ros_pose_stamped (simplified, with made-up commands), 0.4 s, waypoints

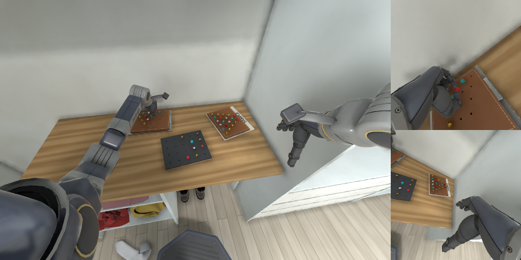R 390 -180 297, 0 0 -100, 100 2 0, 96, tips 15 -12 123, 21 106 124, 4 106 125, -13 107 122, -28 104 102. L 688 366 48, -1 0 -100, -95 -31 1, 2, tips 18 -34 106, 19 -57 108, 6 -45 63, -10 -42 56, -22 -41 51. Base. Camera 111 16 619, 65 13 -75, 19 -98 0
right_pose: {position: {x: 0.3900, y: -0.1805, z: 0.2970}, orientation: {x: -0.701, y: -0.713, z: 0.000, w: 0.002}}
right_gripper: {position: 0.0960}
right_thumb: {thumb_x: 0.0149, thumb_y: -0.0121, thumb_z: 0.1231}
right_index: {index_x: 0.0211, index_y: 0.1057, index_z: 0.1242}
right_middle: {middle_x: 0.0039, middle_y: 0.1063, middle_z: 0.1253}
right_ring: {ring_x: -0.0125, ring_y: 0.1067, ring_z: 0.1216}
right_little: {little_x: -0.0282, little_y: 0.1044, little_z: 0.1022}
left_pose: {position: {x: 0.6880, y: 0.3659, z: 0.0479}, orientation: {x: 0.811, y: -0.585, z: -0.001, w: 0.003}}
left_gripper: {position: 0.0016}
left_thumb: {thumb_x: 0.0177, thumb_y: -0.0342, thumb_z: 0.1059}
left_index: {index_x: 0.0193, index_y: -0.0570, index_z: 0.1078}
left_middle: {middle_x: 0.0062, middle_y: -0.0447, middle_z: 0.0626}
left_ring: {ring_x: -0.0104, ring_y: -0.0424, ring_z: 0.0561}
left_little: {little_x: -0.0218, little_y: -0.0414, little_z: 0.0514}
base: {forward: 0.0000, left: 0.0000, turn_left: 0.000}

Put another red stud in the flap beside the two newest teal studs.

right_pose: {position: {x: 0.3899, y: -0.1806, z: 0.2970}, orientation: {x: -0.701, y: -0.713, z: 0.000, w: 0.002}}
left_pose: {position: {x: 0.6906, y: 0.3693, z: 0.0331}, orientation: {x: 0.812, y: -0.583, z: 0.000, w: -0.001}}
left_gripper: {position: 0.0000}
left_thumb: {thumb_x: 0.0177, thumb_y: -0.0372, thumb_z: 0.1049}
left_index: {index_x: 0.0192, index_y: -0.0520, index_z: 0.1058}
left_ring: {ring_x: -0.0106, ring_y: -0.0427, ring_z: 0.0559}
left_little: {little_x: -0.0218, little_y: -0.0424, little_z: 0.0504}
base: {forward: 0.0002, left: 0.0001, turn_left: 0.000}
